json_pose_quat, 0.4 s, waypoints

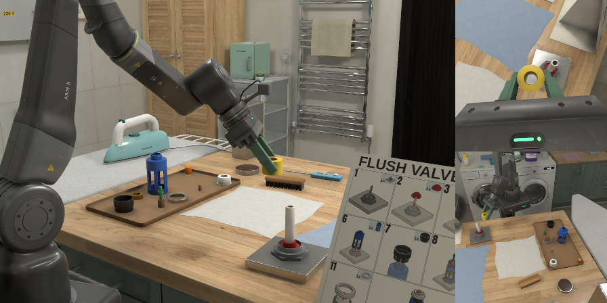R 450 -343 1060, 11 -58 -81, -98 -19 0, 43. Base. Camera -639 -662 1395, 90 35 -26, 36 -93 -1
{"arm": {"position": [0.450, -0.343, 1.060], "rotation": [0.198, 0.735, -0.603, 0.239], "gripper": 0.043}, "base": [0.000, 0.000, 0.000]}

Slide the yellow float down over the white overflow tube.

{"arm": {"position": [0.403, -0.397, 1.034], "rotation": [0.198, 0.730, -0.608, 0.239], "gripper": 0.039}}
